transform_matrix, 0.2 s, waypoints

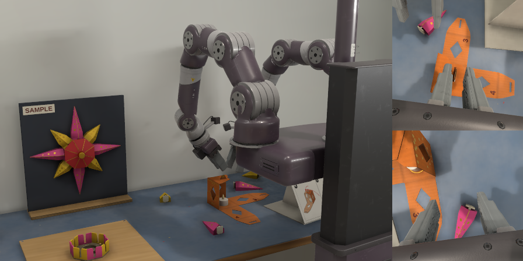R 500 -49 96, 0 41 -91, 100 0 0, 60. L 410 69 147, 0 -61 -79, -100 0 0, 20. Base. Camera -965 950 655, 85 -48 -23, -50 -87 0
right matrix: 0.001 1.000 -0.001 0.500 0.914 0.000 0.407 -0.049 0.407 -0.002 -0.914 0.096; gripper: 0.060
left matrix: 0.002 -1.000 -0.002 0.410 -0.792 -0.001 -0.611 0.069 0.611 0.003 -0.792 0.147; gripper: 0.020
base: 0.000 0.000 0.000

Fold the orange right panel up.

right matrix: 0.002 1.000 -0.003 0.503 0.914 0.000 0.406 -0.048 0.406 -0.004 -0.914 0.095
left matrix: 0.002 -1.000 -0.002 0.412 -0.792 -0.001 -0.611 0.069 0.611 0.003 -0.792 0.146
base: -0.018 0.000 0.000
